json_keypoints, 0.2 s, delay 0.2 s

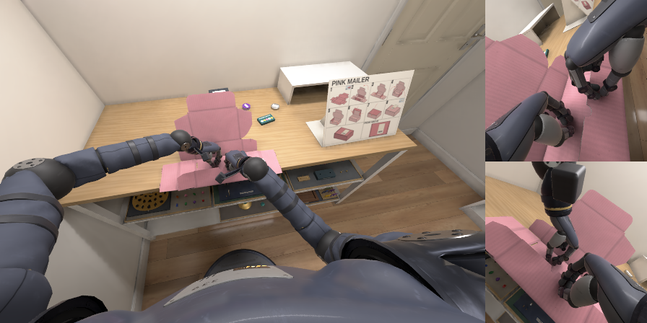R 488 -26 846, 16 15 -98, 95 24 19, 0, tips 15 37 125, 23 51 124, 6 49 121, -10 40 66, -21 39 59. L 551 38 818, -10 1 -100, -63 77 7, 6, tips 15 -37 124, 24 -57 126, 6 -57 125, -10 -40 66, -22 -39 60. Base. Head -10 55. Camera 112 -12 1414, 58 -10 -81, -18 -98 0
{"right": {"points": [469.7, -44.4, 963.0, 478.9, -28.9, 844.0, 497.9, -24.1, 847.7], "thumb": [15.3, 37.0, 124.6], "index": [22.8, 51.4, 123.7], "middle": [5.6, 48.9, 121.0], "ring": [-9.8, 40.3, 66.5], "little": [-21.4, 39.3, 59.3]}, "left": {"points": [562.6, 37.5, 937.4, 542.9, 48.2, 818.8, 559.0, 28.5, 817.1], "thumb": [15.1, -36.5, 124.4], "index": [23.5, -57.2, 125.6], "middle": [6.3, -57.0, 124.7], "ring": [-10.2, -40.3, 66.5], "little": [-21.6, -38.9, 60.1]}, "base": [0.0, 0.0, 0.000], "head": [-0.176, 0.951]}

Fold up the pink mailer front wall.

{"right": {"points": [436.0, -62.6, 966.4, 451.1, -34.3, 849.2, 486.6, -27.8, 861.5], "thumb": [15.4, 37.0, 124.6], "index": [25.1, 64.1, 128.0], "middle": [8.1, 76.7, 131.5], "ring": [-9.8, 40.3, 66.8], "little": [-21.2, 39.3, 59.3]}, "left": {"points": [564.5, 37.7, 919.7, 537.8, 54.1, 802.3, 561.7, 25.0, 798.9], "thumb": [15.2, -36.9, 124.4], "index": [26.1, -67.7, 127.9], "middle": [7.4, -70.5, 131.2], "ring": [-10.2, -40.4, 66.8], "little": [-21.1, -38.6, 60.0]}, "base": [0.2, 0.0, 0.000]}
